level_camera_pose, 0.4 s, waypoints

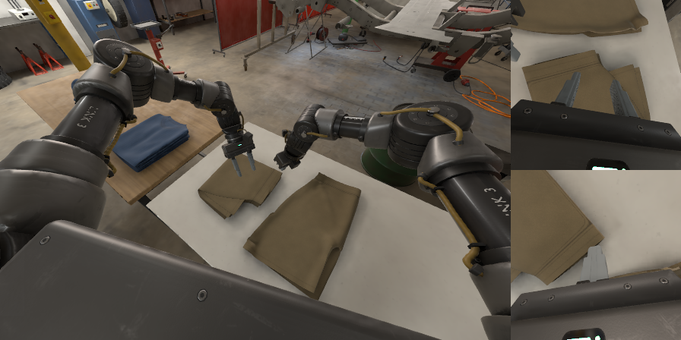R 119 572 460, -13 97 22, 87 0 49, 0. L -36 525 407, 28 82 -50, -87 0 -49, 50. Base. Head 15 52. Camera 665, 0 79 61, 100 0 0
R530643365487597522587500549000 L491631352528582450413500451050 B500500500 E500500

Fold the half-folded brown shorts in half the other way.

B524498390
